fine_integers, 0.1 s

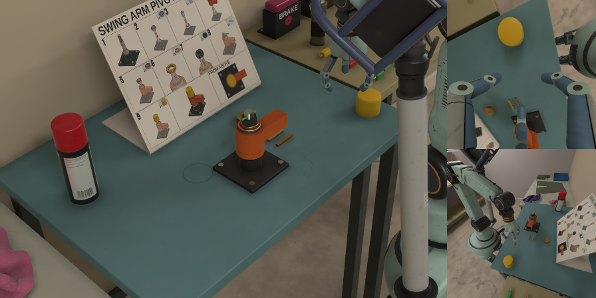R 305 -91 151, 4 -7 -100, -63 77 -8, 76, tips 0 -46 146, 40 23 146, -40 23 146. Base. Camera -506 1112 1104, 56 -53 -63, -72 -70 -5
30491,-9070,15131,-10473,29390,-1256,7601,0,-4611,14631,3971,2300,14645,-3973,2320,14646,0,0,0

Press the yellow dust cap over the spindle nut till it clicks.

29457,-14482,13268,-9547,29607,-1228,7644,0,-4635,14634,3998,2325,14649,-3942,2249,14580,16,10,-1
